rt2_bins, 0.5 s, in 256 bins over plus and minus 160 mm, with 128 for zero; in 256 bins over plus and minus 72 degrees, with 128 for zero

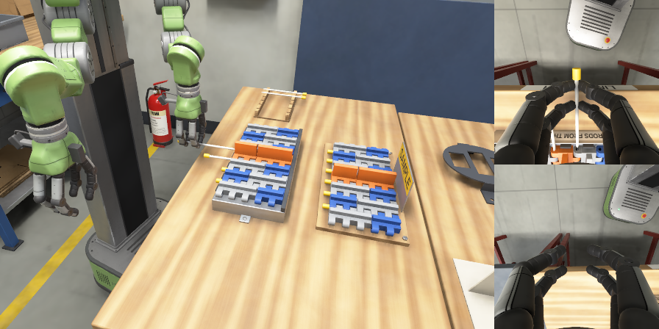R 343 -475 972, 0 0 -100, -25 97 0, 31, tips 19 -24 147, 18 24 147, -18 23 147, -18 -24 146. L 342 -80 898, 1 0 -100, -23 97 0, 2, tips 19 9 146, 18 -9 146, -18 -8 147, -18 10 147. Base. Camera 877 -775 1434, -37 73 -58, 88 47 3

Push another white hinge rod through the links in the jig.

0 128 128 128 128 128 128 193 128 128 128 128 128 128 128 128 128 128 128 128 144 131 128 129 129 128 255 128 128 128 128 128 128 128 128 128 128 128 128 128 128 128
